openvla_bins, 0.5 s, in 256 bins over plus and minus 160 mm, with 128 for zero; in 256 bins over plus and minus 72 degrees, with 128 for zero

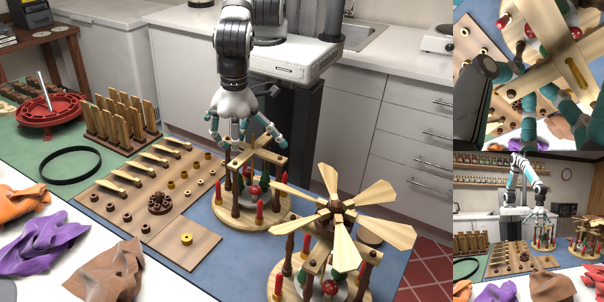R 20 -22 888, 2 81 59, -58 49 -65, 26, tips 0 -20 147, 112 -36 129, 12 18 146, -12 18 146, -112 -36 129. Base. Camera 1509, -2 -82 -57

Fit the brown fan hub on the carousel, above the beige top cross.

128 128 128 128 128 128 75 128 127 127 128 128 128 129 129 128 127 129 128 128 128 128 128 128 128
